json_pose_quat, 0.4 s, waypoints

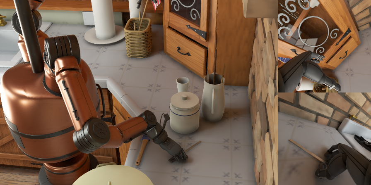R 332 -460 879, 40 1 -92, 6 -100 2, 16, tips 14 20 90, 14 59 92, 5 36 62, -9 33 55. L 588 100 1297, 0 0 -100, -100 0 0, 81, tips 13 10 103, 18 -89 104, 3 -89 105, -11 -90 102. Camera -378 -1323 1986, 43 70 -57, 82 -56 -7
{"right": {"position": [0.332, -0.460, 0.879], "rotation": [0.004, 0.978, 0.032, 0.206], "gripper": 0.016, "thumb": [0.014, 0.020, 0.090], "index": [0.014, 0.059, 0.092], "middle": [0.005, 0.036, 0.062], "ring": [-0.009, 0.033, 0.055]}, "left": {"position": [0.588, 0.100, 1.297], "rotation": [0.000, 0.707, -0.707, 0.000], "gripper": 0.081, "thumb": [0.013, 0.010, 0.103], "index": [0.018, -0.089, 0.104], "middle": [0.003, -0.089, 0.105], "ring": [-0.011, -0.090, 0.102]}}

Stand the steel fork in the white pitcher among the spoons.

{"right": {"position": [0.331, -0.459, 0.879], "gripper": 0.009, "thumb": [0.014, 0.025, 0.090], "index": [0.014, 0.054, 0.092]}}
